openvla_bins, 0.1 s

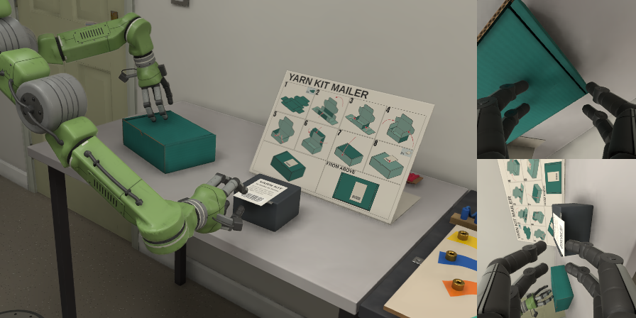R -10 83 1175, 48 -14 87, -17 95 25, 25, tips 18 -21 146, 18 20 146, -18 20 146, -18 -21 147. L -231 -151 1664, 23 83 51, 6 -53 84, 79, tips 18 48 147, 18 -47 147, -18 -48 147, -18 48 147. Base. Camera 642, 5 -92 -40

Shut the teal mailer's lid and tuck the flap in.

128 132 130 128 128 128 51 128 128 128 128 128 128 128 128 128 128 128 128 128 128 128 128 128 128 167 128 128 128 128 128 128 128 128 128 128 128 128 128 128 128
